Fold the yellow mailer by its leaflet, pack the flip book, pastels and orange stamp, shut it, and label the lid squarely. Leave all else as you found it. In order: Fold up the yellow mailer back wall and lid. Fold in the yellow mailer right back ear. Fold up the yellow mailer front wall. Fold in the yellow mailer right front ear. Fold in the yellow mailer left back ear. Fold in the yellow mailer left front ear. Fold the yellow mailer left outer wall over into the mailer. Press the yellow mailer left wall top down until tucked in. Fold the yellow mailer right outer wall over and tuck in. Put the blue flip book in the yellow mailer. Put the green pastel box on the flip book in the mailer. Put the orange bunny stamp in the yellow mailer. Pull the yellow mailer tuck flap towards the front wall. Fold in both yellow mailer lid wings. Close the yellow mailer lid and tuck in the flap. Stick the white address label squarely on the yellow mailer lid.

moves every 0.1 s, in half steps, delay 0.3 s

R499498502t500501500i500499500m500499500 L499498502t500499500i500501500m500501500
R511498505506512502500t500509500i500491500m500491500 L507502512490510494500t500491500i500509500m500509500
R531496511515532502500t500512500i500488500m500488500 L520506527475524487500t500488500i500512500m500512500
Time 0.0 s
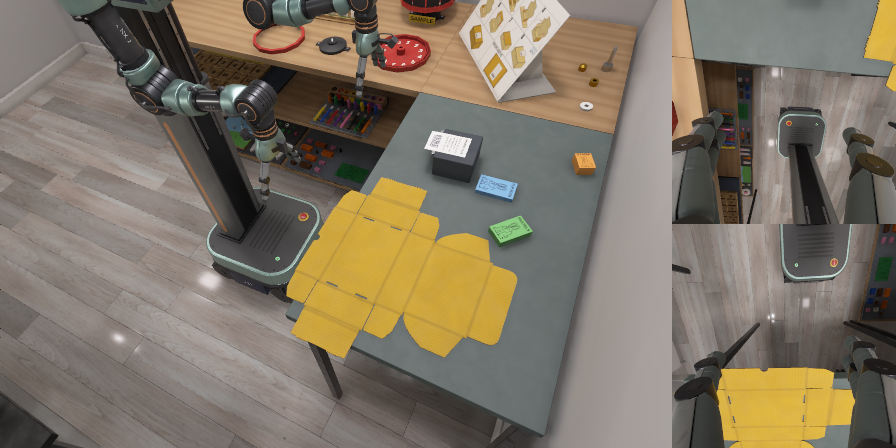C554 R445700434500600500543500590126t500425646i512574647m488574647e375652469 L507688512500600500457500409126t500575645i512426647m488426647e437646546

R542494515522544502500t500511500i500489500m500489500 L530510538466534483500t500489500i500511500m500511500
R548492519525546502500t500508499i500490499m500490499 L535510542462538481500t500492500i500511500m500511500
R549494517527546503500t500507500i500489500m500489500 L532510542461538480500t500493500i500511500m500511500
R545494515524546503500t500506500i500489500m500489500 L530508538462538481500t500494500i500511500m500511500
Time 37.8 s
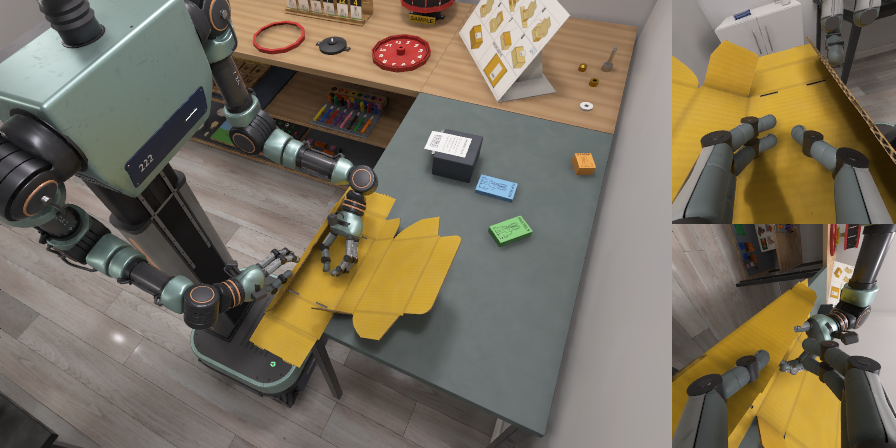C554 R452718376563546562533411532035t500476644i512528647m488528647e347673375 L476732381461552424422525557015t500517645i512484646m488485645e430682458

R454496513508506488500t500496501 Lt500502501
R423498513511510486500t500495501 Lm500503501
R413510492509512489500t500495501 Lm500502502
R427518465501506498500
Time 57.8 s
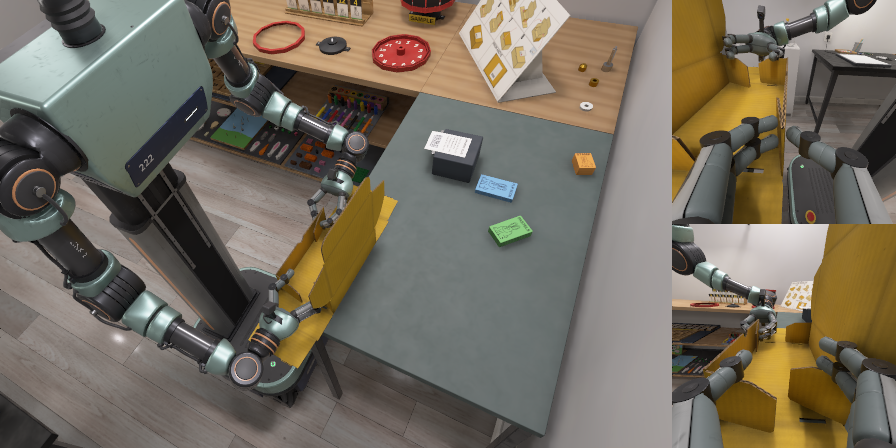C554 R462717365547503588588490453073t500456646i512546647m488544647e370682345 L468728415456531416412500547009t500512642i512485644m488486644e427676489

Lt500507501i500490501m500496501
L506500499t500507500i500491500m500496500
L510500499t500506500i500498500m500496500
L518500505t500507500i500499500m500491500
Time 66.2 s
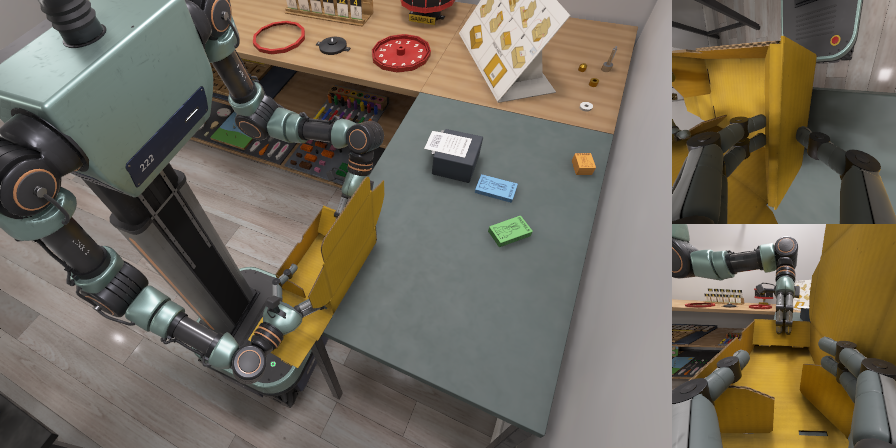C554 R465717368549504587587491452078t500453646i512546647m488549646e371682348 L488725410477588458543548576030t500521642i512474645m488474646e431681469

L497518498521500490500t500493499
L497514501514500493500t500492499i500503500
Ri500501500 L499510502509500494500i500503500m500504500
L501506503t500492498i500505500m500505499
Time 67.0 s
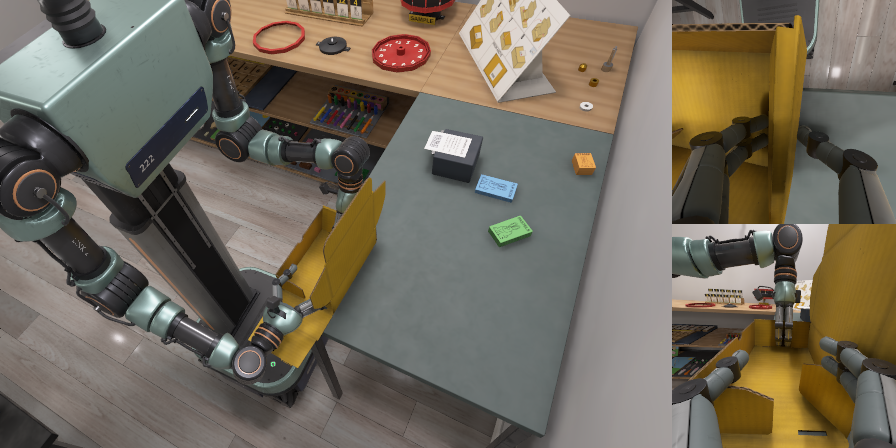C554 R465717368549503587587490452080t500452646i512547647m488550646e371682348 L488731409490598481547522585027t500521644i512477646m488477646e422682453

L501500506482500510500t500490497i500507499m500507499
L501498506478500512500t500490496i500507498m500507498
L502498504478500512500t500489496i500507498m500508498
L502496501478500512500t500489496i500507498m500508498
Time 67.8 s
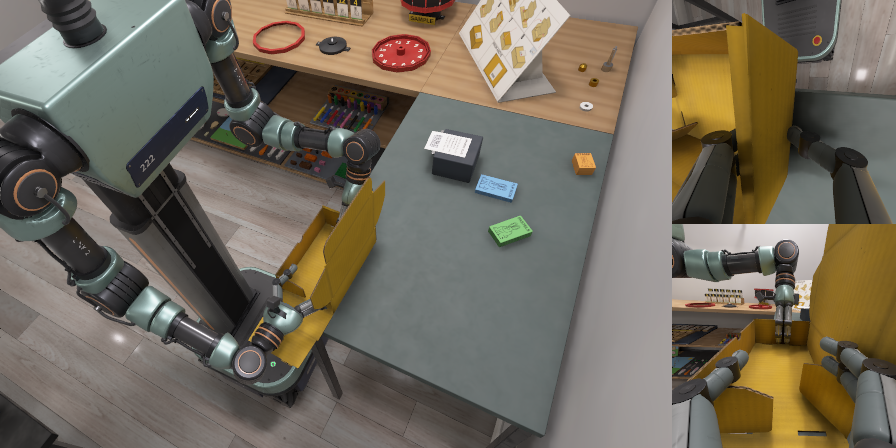C554 R465717368549504587587490452080t500452645i512547647m488550646e371682348 L489731412480591464544541580007t500511642i512487644m488488645e429682467

L500496500494500501500t500484492m500510496
L497498498508500495500t500483492i500510496m500511496
Rt500501500 L496500495519500489500t500482491i500510496
L497502493523500486500t500481490i500511495m500512495
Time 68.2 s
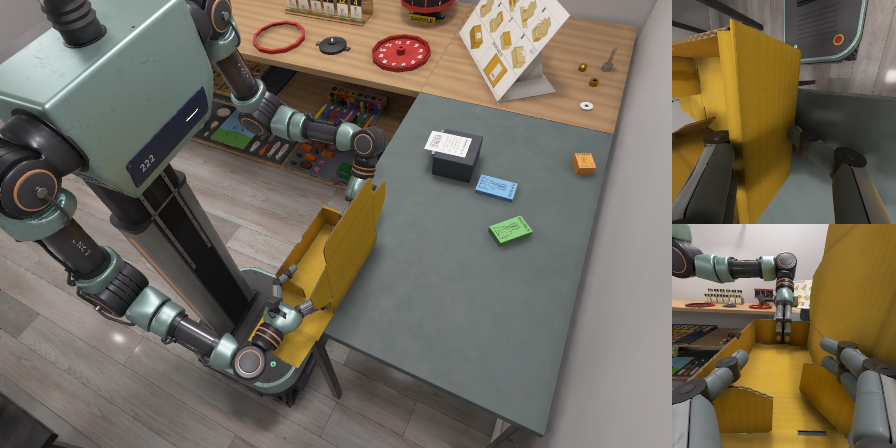C554 R465717368549504587587490452080t500452646i512547647m488550646e371682348 L489731412474584452540555573007t500511643i512487645m488487645e433680474

L495504492523500486500
Ri500499500 L495506492522500488500t500480490i500512495m500512495
Rt500501500m500497501 L495508492518500490500
L496510495514500493500i500511496
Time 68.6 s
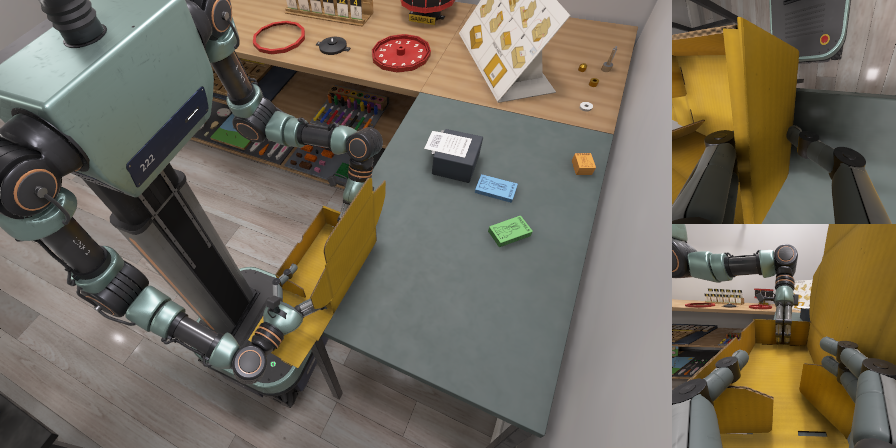C554 R465717368549504587587490452080t500452645i512547647m488550646e371682348 L489731412480591463544543579005t500511643i512488645m488488645e429681468

L496510495510500495500
L496510495507500497500
L496510495
hold
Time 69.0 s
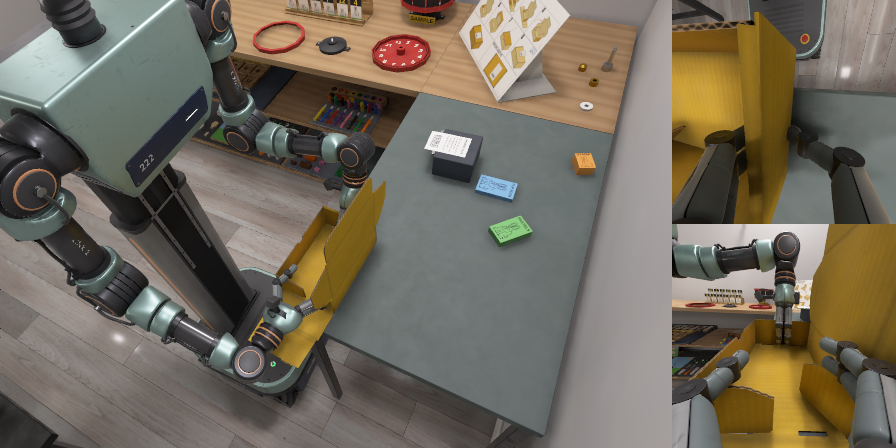C554 R465717368549504587587490452079t500452645i512547647m488550646e371682348 L489732411487596475547528584004t500510643i512489644m488489645e425682459

Rm500497500
Lt500486493i500508497m500509497
L497502498502498501500t500495498i500503499m500503499
L494494501t500501500i500499500m500499500
Rm500498500 L496484502491500506500t500502500i500498500m500498500
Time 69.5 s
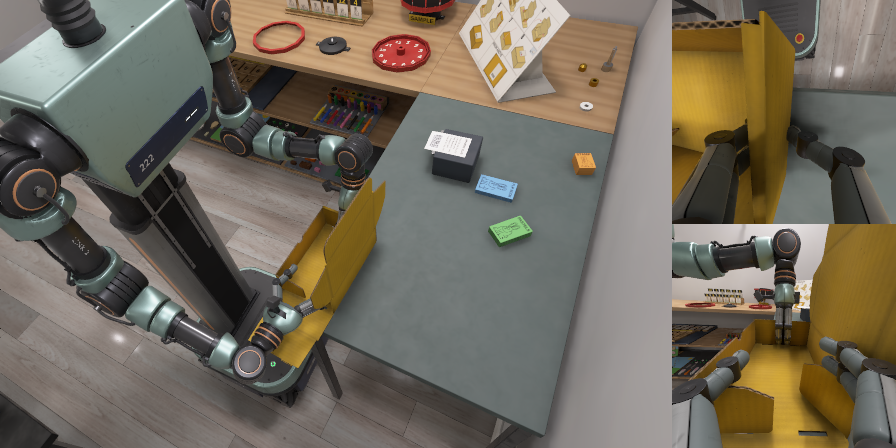C554 R465717368549504587587490452079t500453645i512547647m488550646e371682348 L489732411489597478547524585004t500510642i512489644m488489645e424682457

L501474503478500512500t500499500i500500499m500500499
L503466507467500519500t500499499i500499500m500499500
Rt500499500i500501500 L505462508458500525500t500504499i500494500m500494500
L506462509454500527500t500512500i500487501m500487501
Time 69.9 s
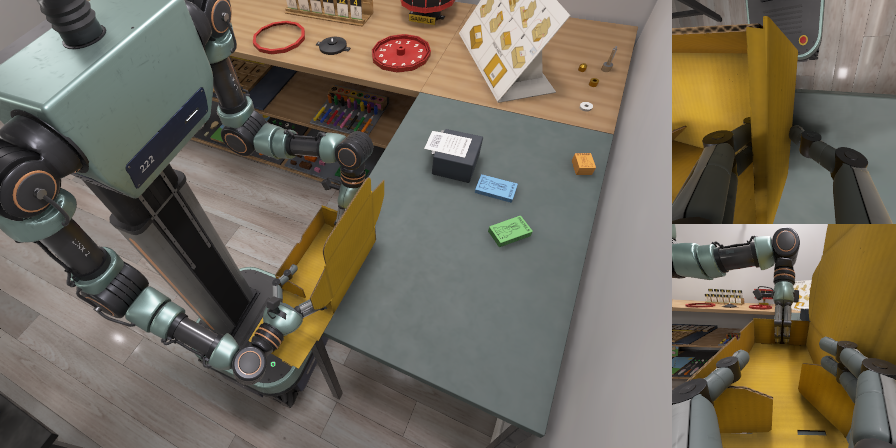C554 R465717367549503587587490452079t500452645i512547647m488549646e371682348 L488730411486596474546529584011t500514644i512486645m488486645e424682459

Rm500499500 L508464510454500527500t500515501i500486501m500486501
L521478516464500520500t500511501i500488500m500489500
L533494519474500514500t500505501i500494500
L525508513486500507500t500502501i500498500m500499500
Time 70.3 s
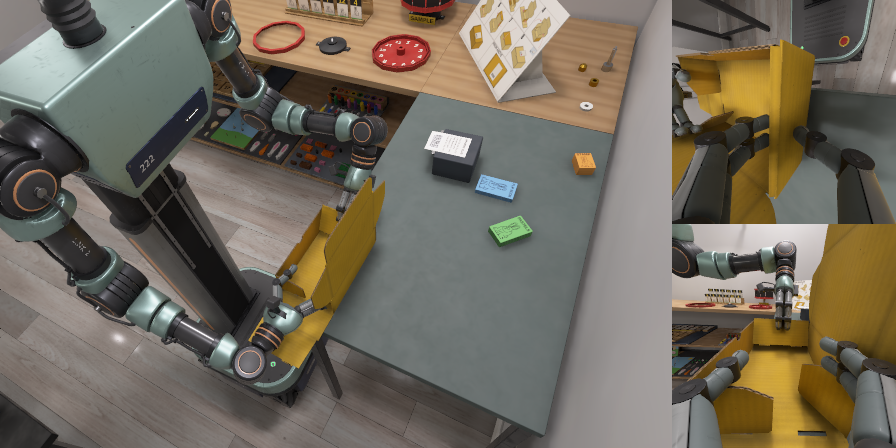C554 R465717368549503587587490452079t500452645i512547647m488549646e371682348 L489721412471580447538561570028t500521644i512477646m488477646e434679477

L508518505t500496500i500505500m500505500
L498522499t500494499i500506499m500507499
L498522499500500500500t500495499i500506500
L498522499
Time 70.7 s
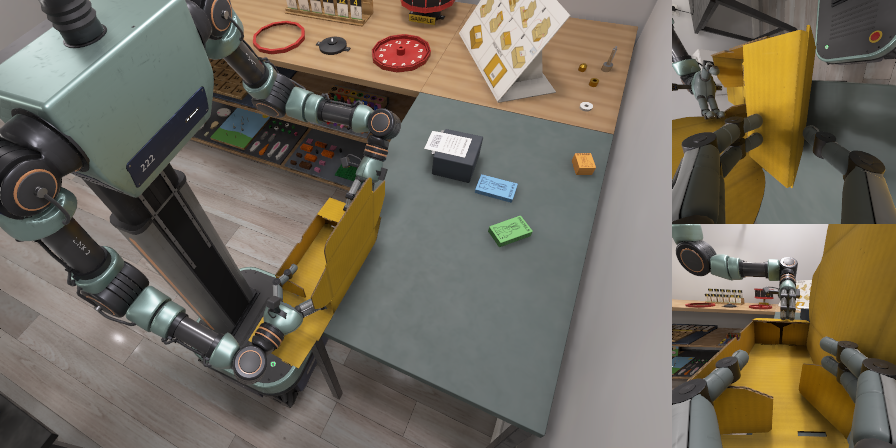C554 R465717368549504587587490452080t500452645i512547647m488550646e371682348 L494721415464567435532574559044t500530645i512469646m488469646e442675485

hold
hold
hold
L497520498
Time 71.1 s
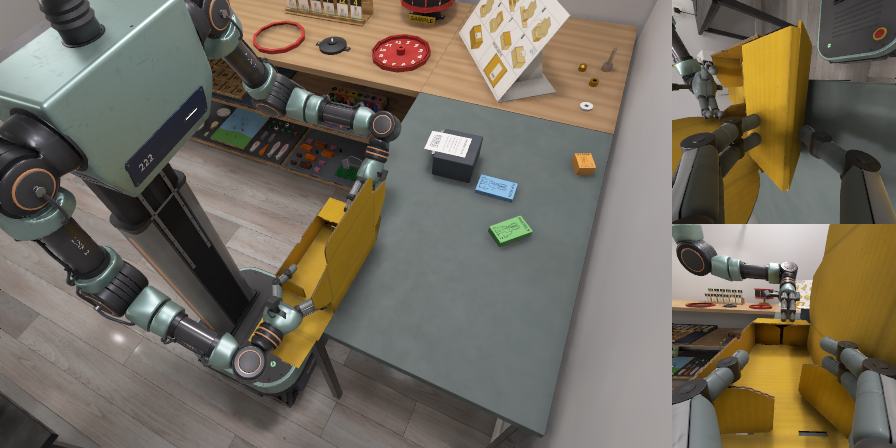C554 R465717368549504587587490452080t500452645i512547647m488550646e371682348 L494722415464565433532576556041t500525644i512467646m488467646e443675484

L497522498
L497524498
L496526495
hold
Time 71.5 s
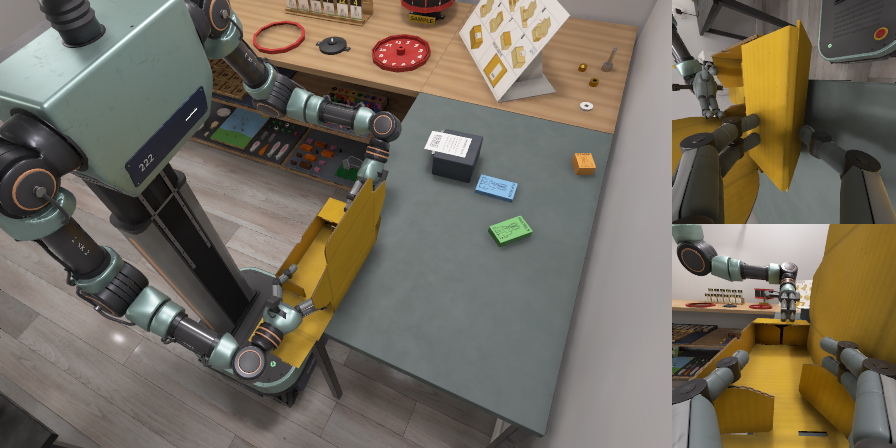C554 R465717368549504587587490452080t500452645i512547647m488550646e371682348 L494722415463564433532576556042t500525644i512466646m488466646e443675484

L496522495i500511499
L496514495
L496506495
L496504495
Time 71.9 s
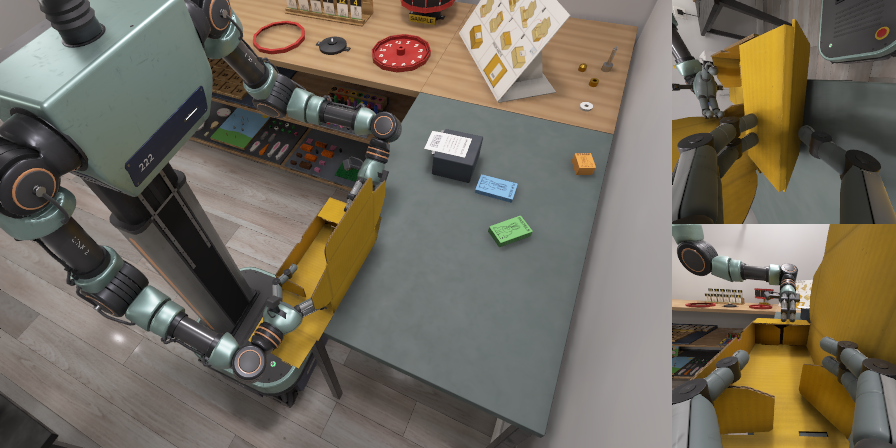C554 R465717368549504587587490452080t500452645i512547647m488551646e371682348 L494723415463564432532577555044t500525644i512464646m488464646e443675484

hold
hold
hold
R501500498500500500500
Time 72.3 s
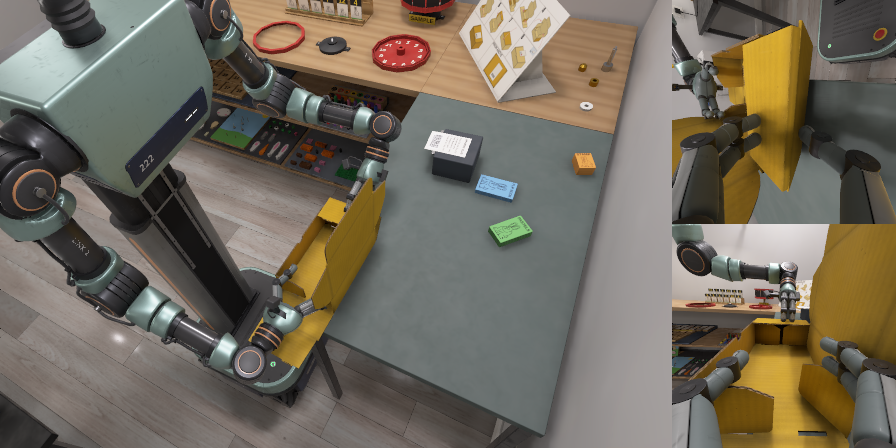C554 R465717368549503587587490452080t500452645i512547647m488550646e371682348 L494722415463565433532576557040t500525644i512467646m488468646e443676485

hold
hold
hold
R500500500500500500500
hold
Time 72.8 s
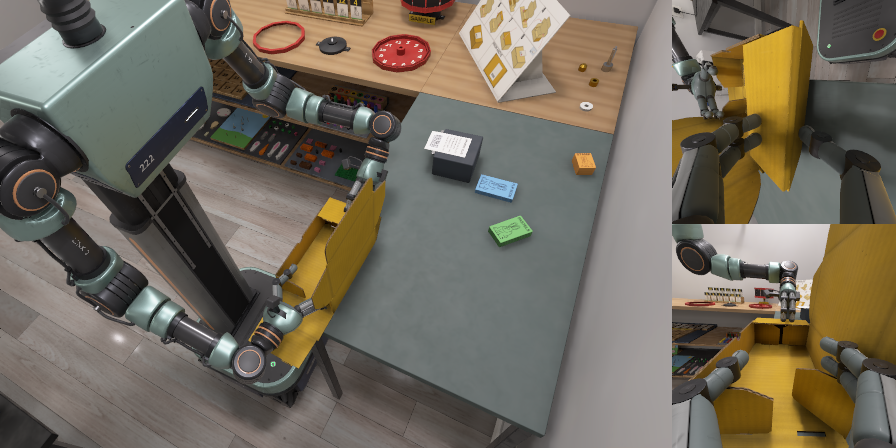C554 R465716368549504587587490452079t500452645i512547647m488549646e371682348 L494722415463565434532576557040t500525644i512467646m488468646e443676485

hold
hold
hold
hold
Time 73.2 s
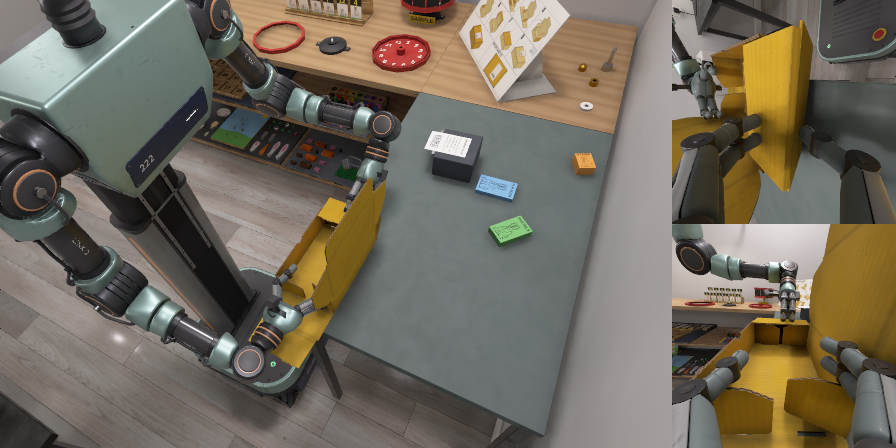C554 R465716368549504587587490452079t500452645i512547647m488549646e371682348 L494722415464565434532576557040t500525644i512467646m488468646e443676485

hold
hold
R497506501502500501500 L492506495499498502500
R497510501502500504500t500499500i500501500m500501501 L485502490492498505500
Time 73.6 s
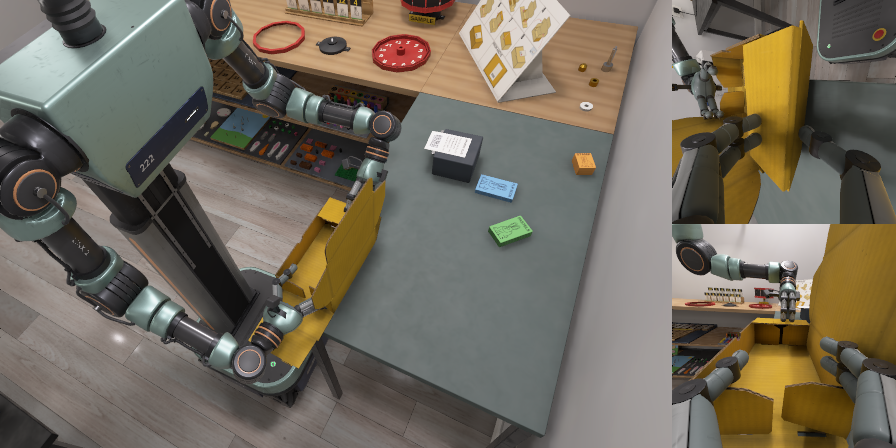C554 R465716368549504587587490452079t500452645i512547647m488549646e371682348 L494722415464565434532576557040t500525644i512467646m488468646e443676485

R496508502502498504500t500496500i500504500m500503501 L479500489490500508500
R494508501t500495500i500505500m500503500 L477496488487500509500t500497499i500504500m500504500
Rt500495500i500505500m500502500 L476492485486500507500
R494508501t500496500m500501500 L479490489487500509500t500496499i500504500m500502500
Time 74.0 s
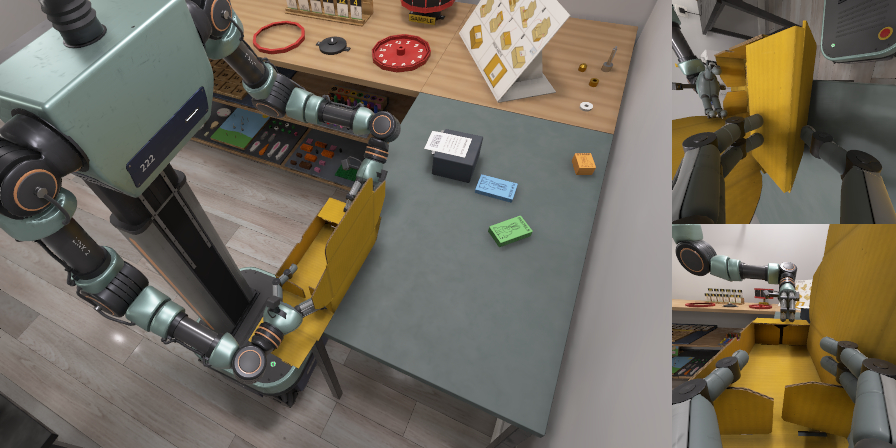C554 R465717368549504587587491452080t500452645i512547647m488549646e371682348 L493722414463562431530578555039t500526645i512470646m488470646e442675485

Rt500496500 Lt500497500m500503500
L494496498m500503500
R494508501 L497498498t500497500m500503500
R494508501503500502500 L497498498498500499500t500496500i500502500m500503500
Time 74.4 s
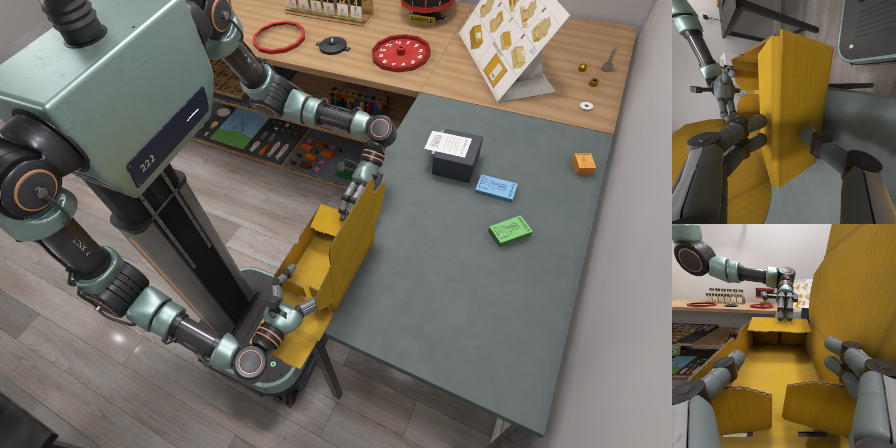C554 R465717368548504588588491452089t500447646i512552647m488554646e371682348 L489720412459553426525585547035t500526644i512474646m488474646e440676485

Li500501500m500502500
Rm500498500 Lt500497500m500501500
L497500498t500496499
Rt500500499 L492506497507498497500t500495499i500501500m500502500
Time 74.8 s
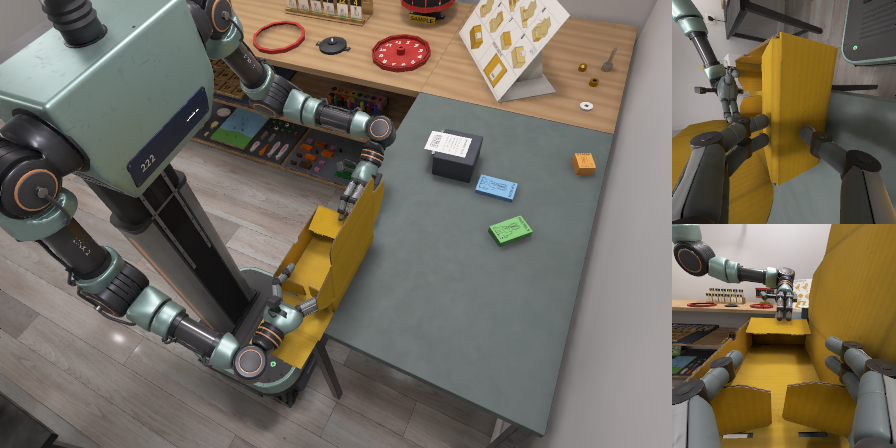C554 R465716368548504588588491453092t500445646i512553647m488554646e371682348 L488720412459552425525585546033t500526645i512476646m488476646e440676485

L487510499513496494500t500496499m500501500
Rm500498501 L482512498517494492500t500499500
L483514496518496490500t500502501i500501500m500501500
L485512493525498487500t500503501i500501500m500501500
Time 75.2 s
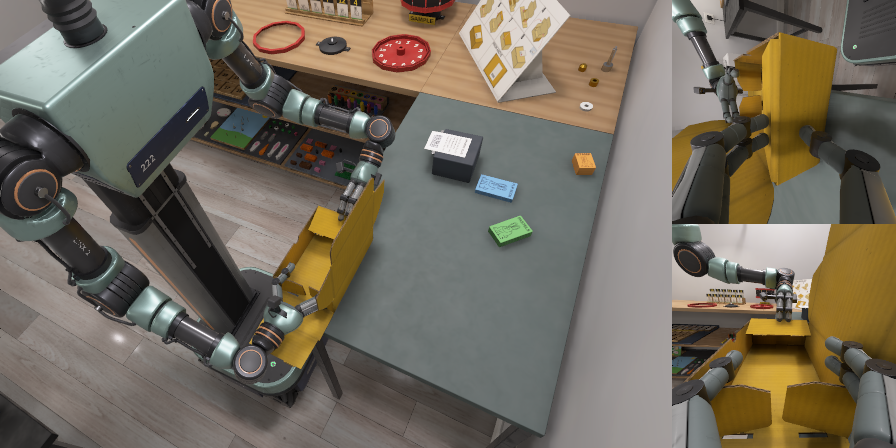C554 R465716368548504588588491453091t500445645i512553647m488554646e371682348 L488720412460554426525584547032t500525645i512476646m488476646e439676485

Rt500500501 L488510490531498484500i500501500m500501500
Rm500497500 L490508489535500482500
Rm500496500 L491510487535500482500t500503501i500499500m500499500
L493512488531500484500
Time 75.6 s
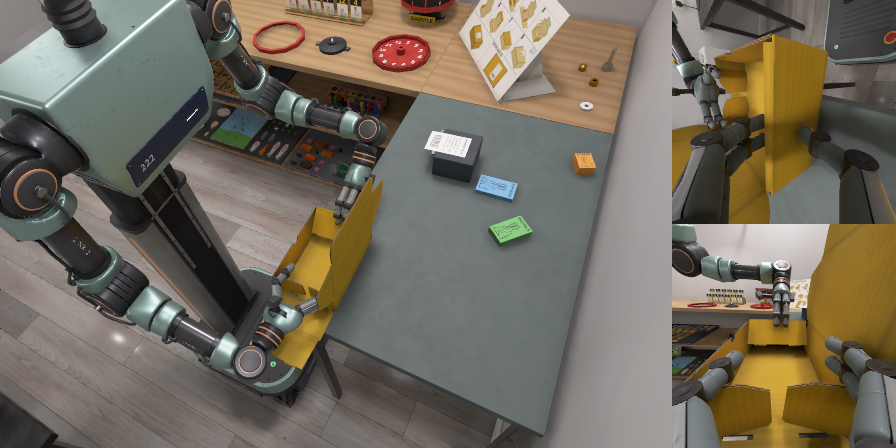C554 R465716368548504588588491453091t500446645i512553647m488554647e371682348 L486723412467566433530575559032t500524645i512475646m488476647e434677485

L495516490527498487500t500502500m500499499
L497518493524498489500i500499499
L497518493522500488500t500498500i500501500m500501500
L499516494522500488500t500492498i500505499m500505499
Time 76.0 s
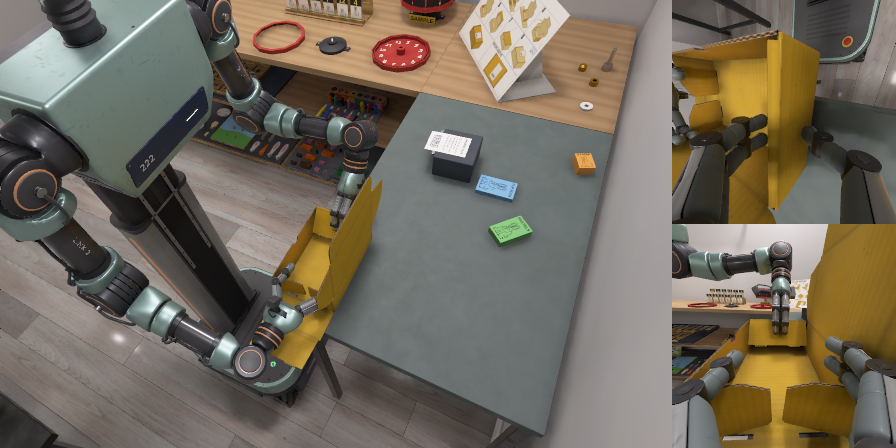C554 R465716368548504588588491453090t500446646i512553647m488553646e371682348 L485725410476584451538554575037t500528646i512474647m488474647e428680475

L498516496525500487500t500485496i500510498m500510498
L497512498524500489500t500478493i500516496m500516496
L498510496518500490500t500477492i500516495m500516495
Rm500499501 L499508497512500493500t500479492i500514496m500514496
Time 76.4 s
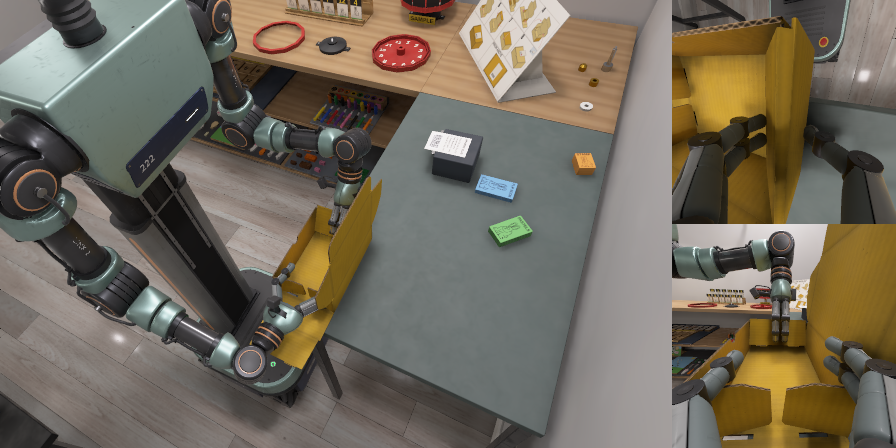C554 R465716368548504588588491453090t500446646i512553647m488552646e371682348 L484729409484593466541538583037t500529645i512474646m488474646e423682463

L500502500507500497500t500482493i500511497m500511497
L501500503t500484494
L502500504501500498500t500485494i500508498m500508498
Rt500501499m500497500 L503500507t500485494i500509498m500509498
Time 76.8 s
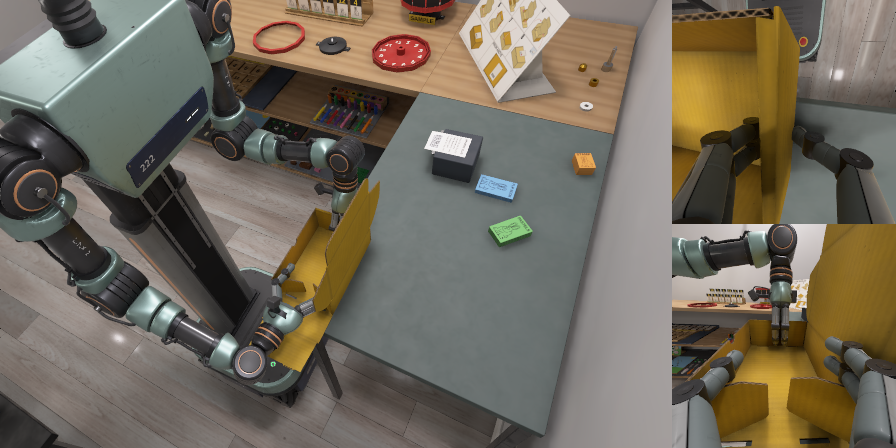C554 R464717368548504588588491453090t500446646i512553647m488553646e371682348 L485732410490597479543523587007t500514642i512490642m488490642e418682454

L505500508t500485494i500511497m500511497
L505500508492500505500i500513496m500513496
L506500509482500510500t500485493i500515494m500514495
Rt500499500 L505500510476500511500t500484492m500515494
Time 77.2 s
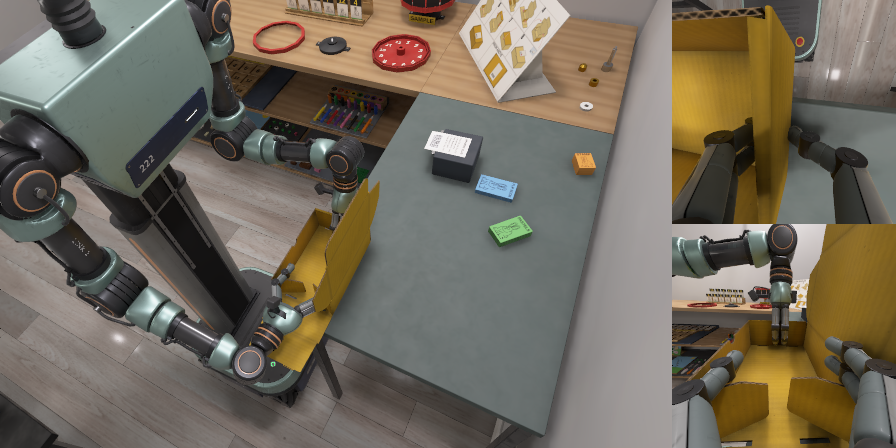C554 R464717368548504588588491452090t500446646i512553647m488554647e371682348 L485732411491598481544521587005t500511642i512489644m488489644e418682454

L505498510476500511500i500516493
L504498509478500512500m500516493
Rt500499500 L503496507478500512500
Rt500498501 L503496507476500511500
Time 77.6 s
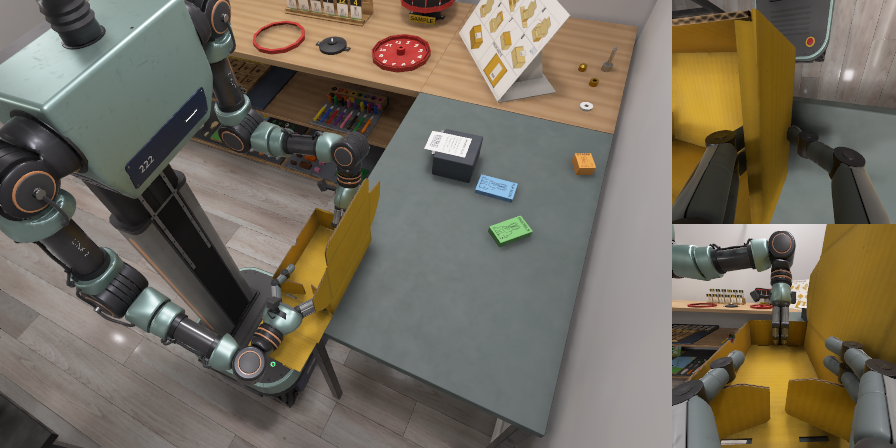C554 R464717368548504588588491452089t500447645i512553647m488552647e371682348 L485731411486594470542533584004t500510643i512489645m488489645e422682462

L503496507476500511500
L501494506485500509500
Rm500501500 L501494503493500503500
L499498497507500497500
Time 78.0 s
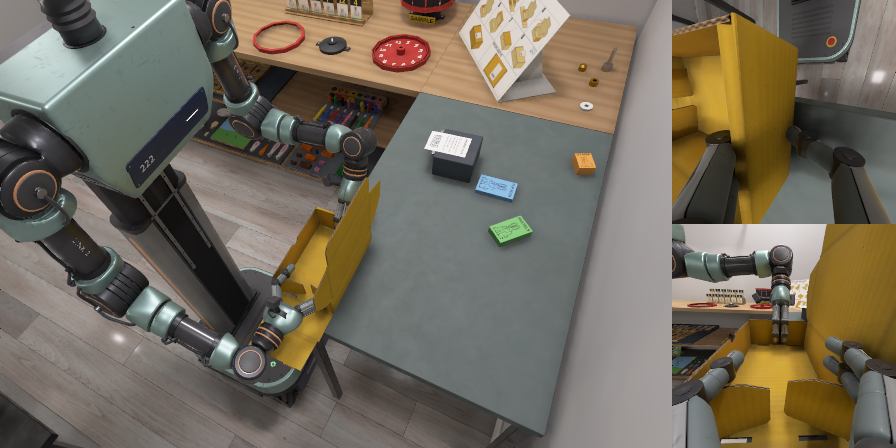C554 R465717368548504588588491453089t500446645i512553647m488552647e371682348 L486731412478587456539549578005t500510643i512488646m488488646e427681473

Rm500502500 L497500493518500490500
L497502493522500488500
R496508500t500500499 L495504492522500488500
Rm500502500 L497508493520500491500
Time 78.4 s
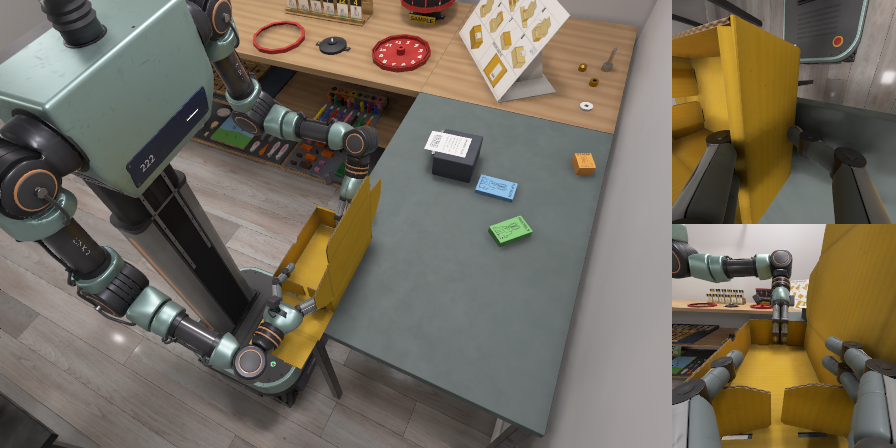C554 R465717368548504588588491453090t500445646i512553647m488551647e371682348 L486731413477586455538550577005t500511643i512489645m488489645e428680474

L497510493517500492500
Rm500501499 L497512493514500493500
L497514493513500494500
hold
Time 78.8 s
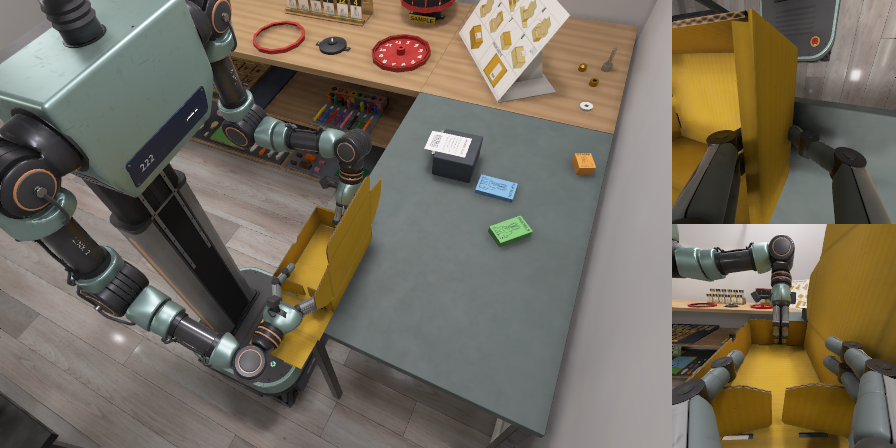C554 R464717368548504588588491453089t500447646i512553647m488553647e371682348 L486731412485594470542534584004t500511643i512490645m488490645e423682464

Rt500498500 Lt500482491i500513494m500513494
L498512496
hold
Rt500498500
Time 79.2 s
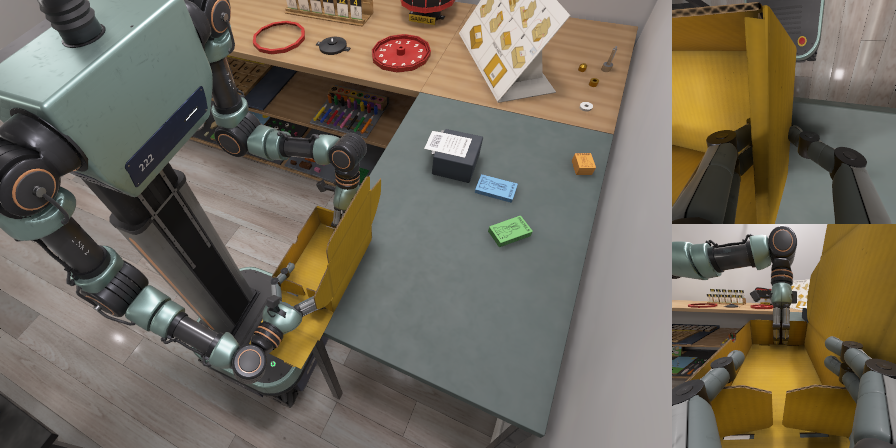C554 R464716368548504588588491453089t500447645i512553647m488553646e371682348 L486732412490597478543524587004t500511643i512491644m488491644e420682457

Rm500500501 Lt500486494i500510496m500510496
L497508498500498500500t500495498i500504499m500504499
L494504501503498499500t500501500i500499500m500499500
L493502503t500502500i500498500m500498500
L494500506502498501500t500503500i500497500m500497500
L495498504t500504500i500496500m500496500
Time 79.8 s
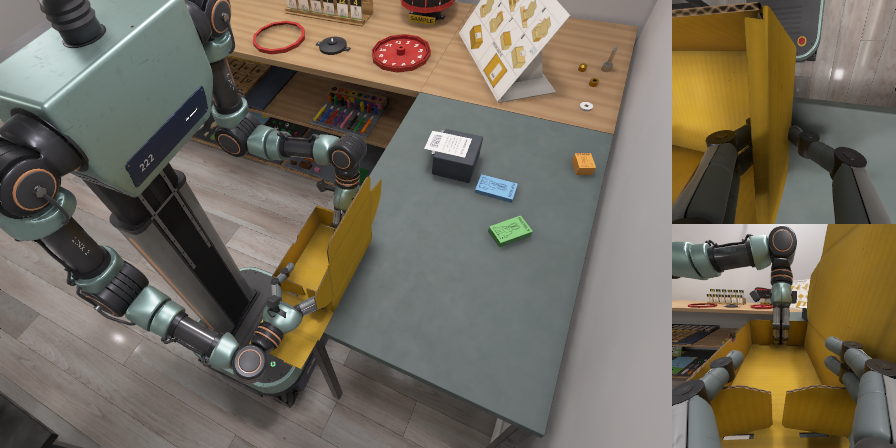C554 R464716368548504588588491453091t500446646i512553647m488554647e371682348 L486732412490597478543524587004t500511643i512490644m488490644e420682457

Lt500508501i500492501m500492501
Rm500499500 Lt500506502i500491501m500491501
Rt500500499 Lt500505502i500491501m500491501
Li500493501m500493501
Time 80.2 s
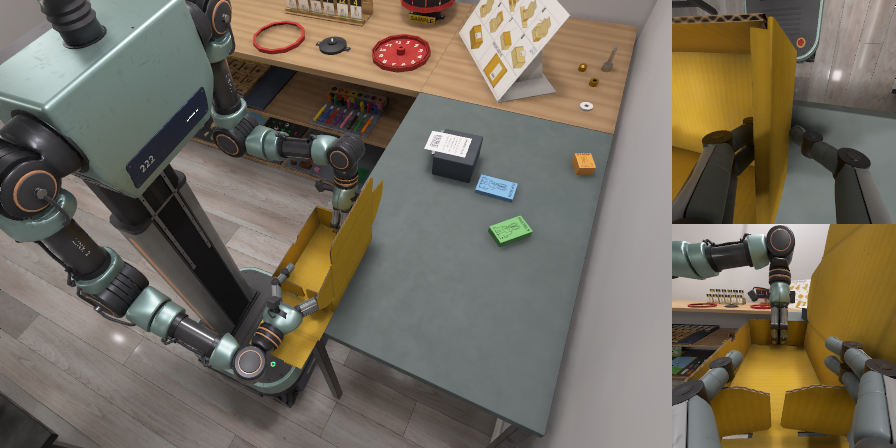C554 R464716368548504588588491453092t500445645i512553647m488554647e371682348 L485732413490597479542523588012t500515643i512486645m488486645e419682457

Rt500501500 Lt500502501i500496501
L500498504
Rm500498500 L498498506i500500501m500501500
L498500503i500502500m500502500
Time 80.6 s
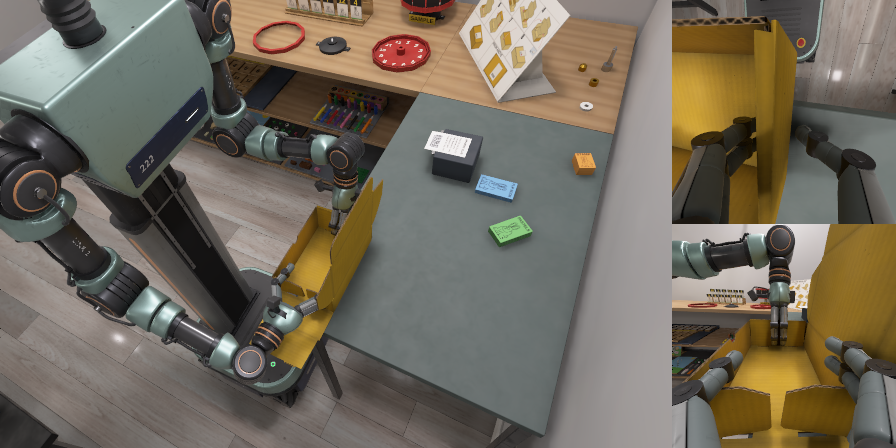C554 R464716368548504588588491453091t500446645i512553647m488554647e371682348 L485731413490597479542523588029t500522645i512476646m488475646e419682457

Li500503500m500503500
Li500504500m500504500
Li500504500m500505500
Li500505500
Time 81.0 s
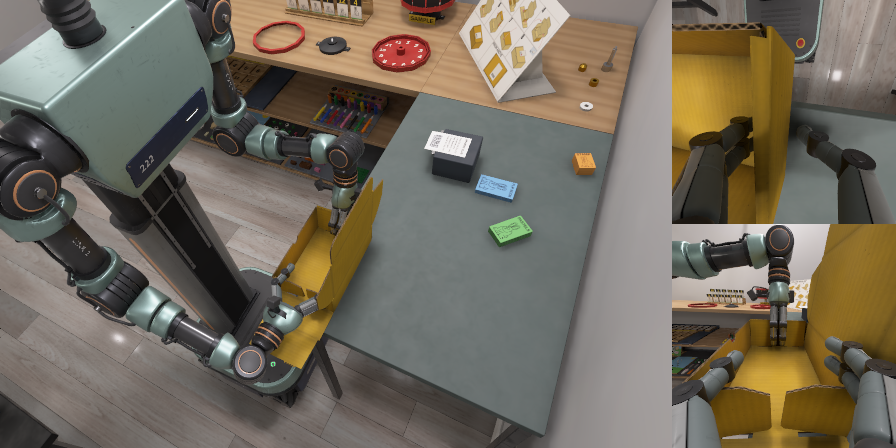C554 R464716368548504588588491453090t500446645i512553647m488553647e371682348 L485731413490597479542523588033t500523645i512473647m488473647e418682458

Li500504499m500504499
Lt500501500i500504499m500504499
hold
hold
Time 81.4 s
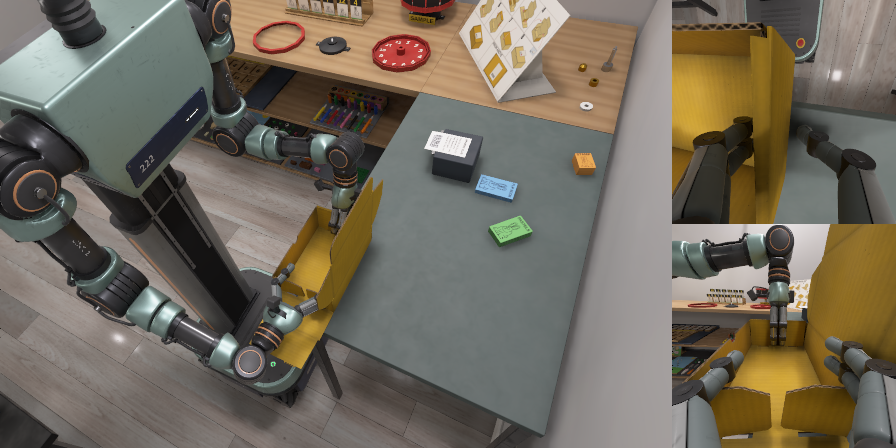C554 R464716368548504588588491453090t500446645i512553647m488553647e371682348 L485731413490597479542523588030t500523645i512476647m488476647e418682458

R494508501503498502500t500496501i500503500m500502500 L499498502501500498500t500495500i500501500m500501500
R492508502503496502500m500503500 L500498500
R489506502501494503500t500495500 L498498499m500500499
R489506502501492503500 L498498499t500495500m500500499
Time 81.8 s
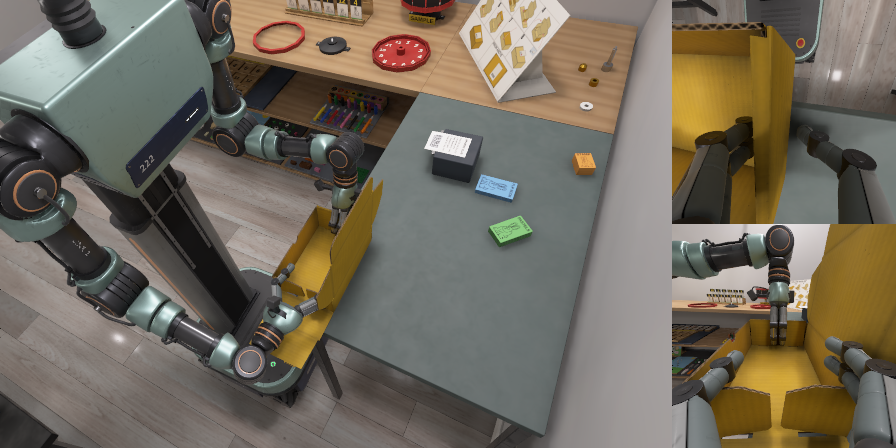C554 R464716368548504588588491453090t500446645i512553647m488553647e371682348 L485731413490597479542523588028t500523645i512478647m488478647e418682458

Lt500495500
L498498499503500499500t500495500
Lt500495500m500499500
Rt500499499 L498498499500500500500t500495500
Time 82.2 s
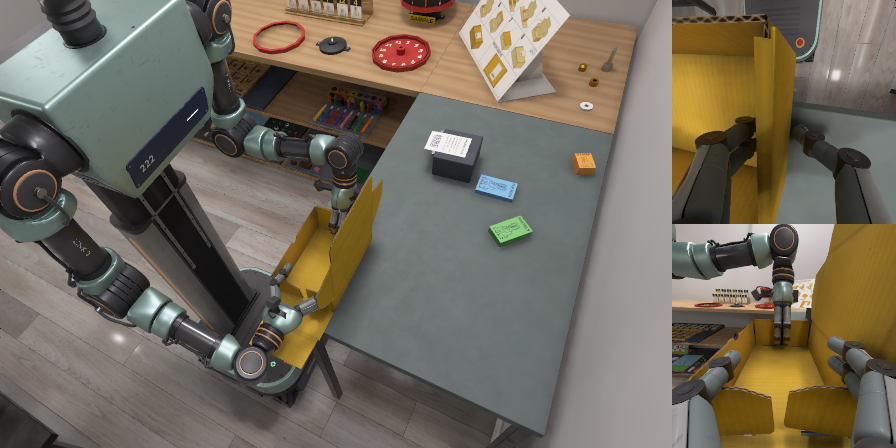C554 R463716368544504590590492456097t500443646i512555647m488557646e372682347 L484731413491597480542522588023t500518645i512478647m488478646e418682457

Rm500498500 L499498502491500504500t500492497i500508498m500506499
L501496503480500509500t500484491i500515494m500513496
Rm500497501 L501496506478500512500t500477487i500521492m500519494
Rt500499500 L500494504476502511500t500479488i500516494m500514495
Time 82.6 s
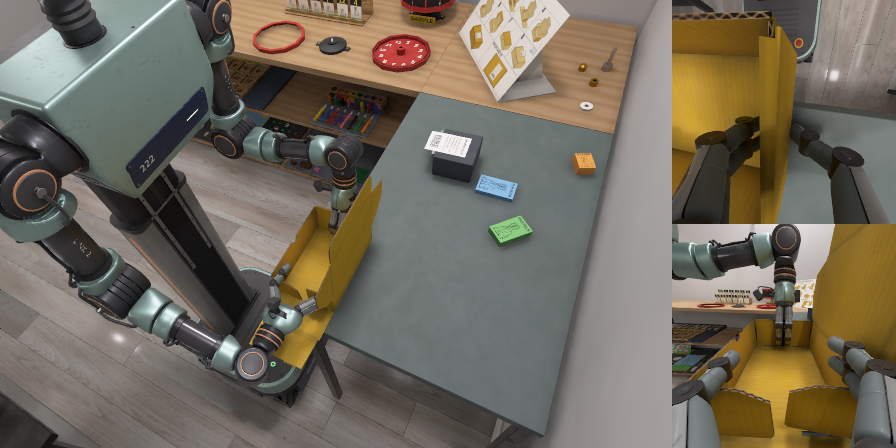C554 R463716368543504590590492457098t500442646i512555647m488557646e372682347 L484731413491598481542521588019t500513646i512478647m488477646e417682456

Rm500497501 L499494502476500511500t500481491i500513496
Rt500501500m500496501 L499496502480500509500t500482491i500514495m500511496
L500498500493500503500m500512496
Rm500496501 L497500498509500496500
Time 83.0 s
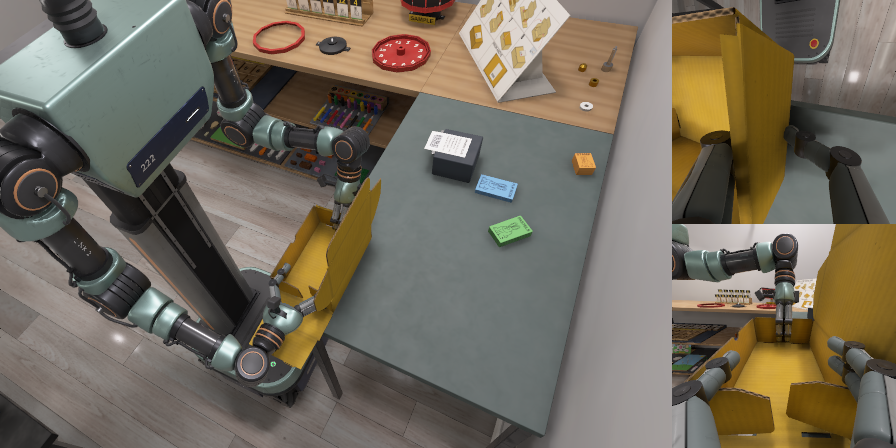C554 R463716368543504590590492457098t500442645i512555647m488557646e372682347 L485730414484593467540537584005t500507643i512486645m488485644e423682468

L496502495517500492500
Rm500496501 L496506495518500490500
L497508493518500490500
L496510495517500492500
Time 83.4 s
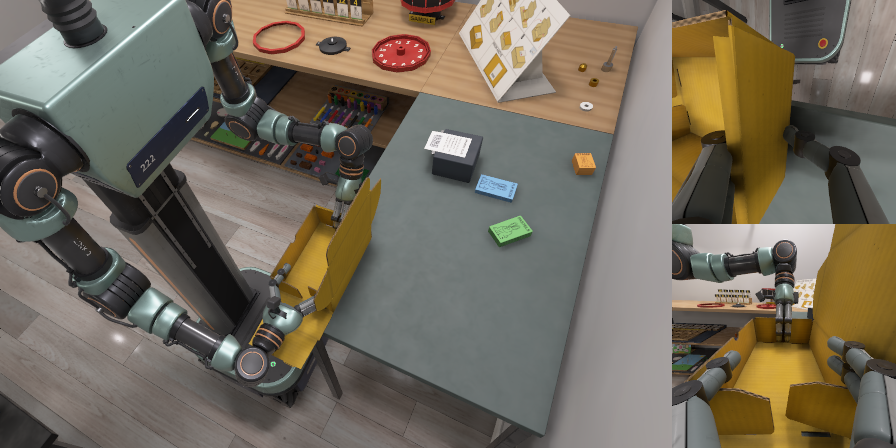C554 R463716368543505590590492457096t500443645i512555647m488557647e372682347 L485731414483592464539540583005t500507643i512485645m488485645e424681470

Rt500500501 L496512495517500492500
Rm500496501 L494516494517500492500
Rm500496500
Rt500499500
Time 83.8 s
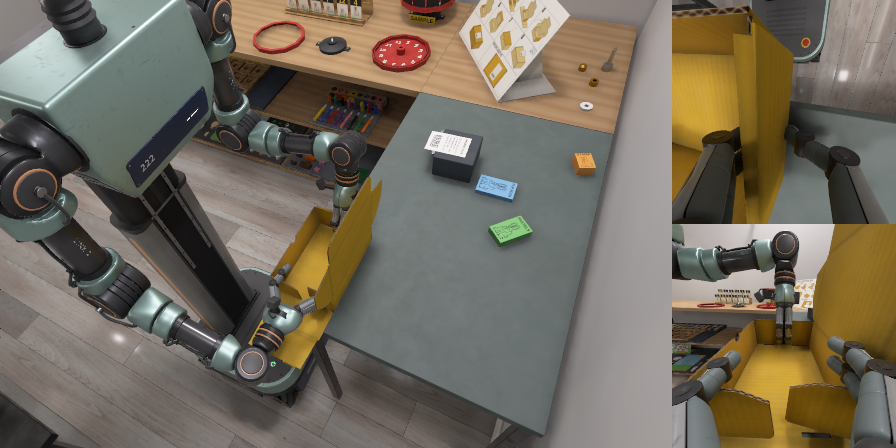C554 R463716368543504590590492457096t500443645i512555647m488556647e372682347 L485732413489597476541526587004t500507643i512486645m488486644e419682460

L497514498502500501500
hold
hold
R494486491m500499500 L497510498488502507500
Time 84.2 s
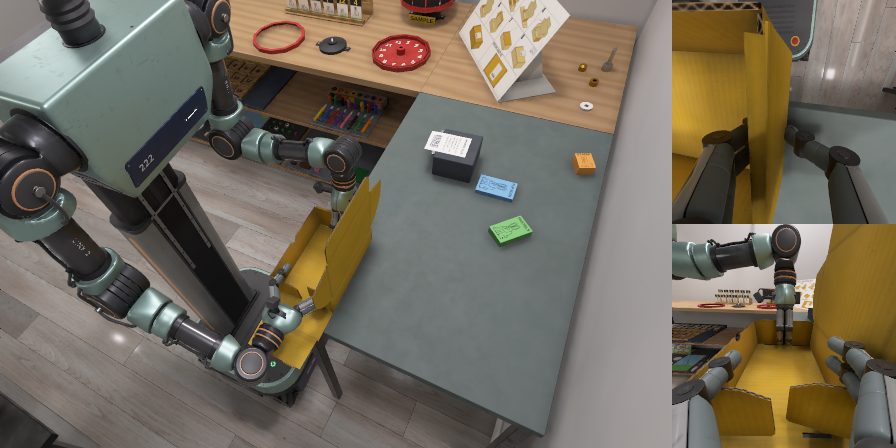C554 R463716368543504590590492457095t500443646i512555647m488554647e372682347 L485732413493598483542518589004t500507643i512487645m488486644e417682455

R487466480t500504499i500497499m500494500 L496504500477502514500
R480464461t500512500i500489500m500487500 L495498504473502516500
R471478446t500512500i500489500 L497494505474500514500i500515494m500513495
R464488437t500509500i500488500m500488500 L498492503483500508500
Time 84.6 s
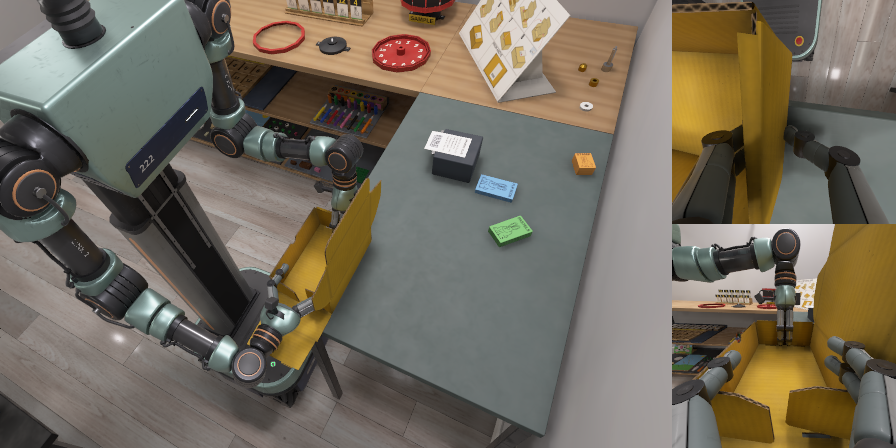C554 R462714367543505590590493457095t500443646i512555647m488553647e371682347 L485732413490597478542524587004t500506643i512486645m488485645e418682457

R464492437t500505500i500488500m500488500
R480496461t500504500i500488500m500488500
R493498486t500505500i500488500m500488500
R499498502t500509500i500488500m500488500
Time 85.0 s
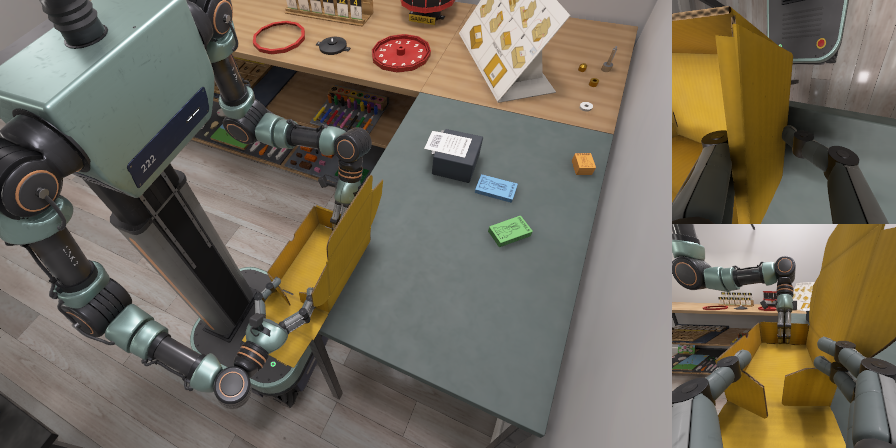C554 R456710355543504590590493457069t500455646i512543647m488540647e365681338 L484731413482591464540540582004t500505642i512485646m488484646e423681469

Rt500512500i500488500m500488500
Rt500512500i500488500m500490500
Rt500512500i500495500m500495500 Lt500485491i500517492m500515493
R496498502t500513500i500494500m500496500 L497498501
